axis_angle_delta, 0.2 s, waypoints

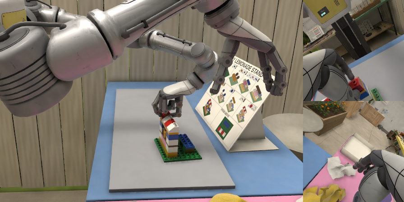R 690 -400 352, 0 0 -100, 100 0 0, 104, tips 9 -10 133, 25 112 135, 7 113 135, -11 113 131. L 590 8 118, -16 6 -98, 98 10 -16, 14, tips 16 -30 122, 18 -71 124, 7 -49 68, -11 -46 61. Base. Camera 447 -998 538, 9 94 -34, 100 -8 2

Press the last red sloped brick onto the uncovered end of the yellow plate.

right position: 0.0 0.0 0.0
left position: 0.0 0.0 -0.1; gripper: 0.0; thumb: -0.1 -0.8 -0.2; index: 0.1 0.9 -0.3; middle: 0.0 0.1 0.1; ring: 0.0 0.1 0.1
base: 0.0 0.0 0.0
